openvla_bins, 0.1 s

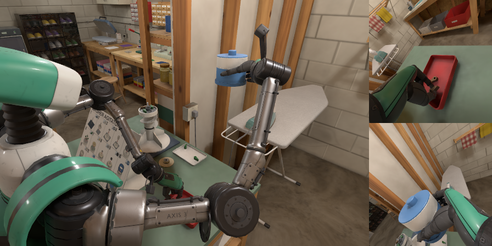R 173 -177 736, -60 -4 80, 76 -31 56, 91, tips 15 -11 123, 20 96 126, 3 95 126, -13 93 122, -28 94 107. L -42 308 867, 0 86 51, -98 9 -16, 0, tips 15 -35 124, 16 -56 126, 6 -44 65, -10 -42 58, -22 -42 52. Base. Camera 738, 0 -87 -50

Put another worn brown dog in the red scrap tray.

128 128 128 128 128 128 202 128 128 128 128 128 128 128 128 128 128 128 128 128 128 128 128 132 130 128 128 128 0 128 129 129 128 127 128 128 128 128 128 128 128 128 128 128 128 128 128
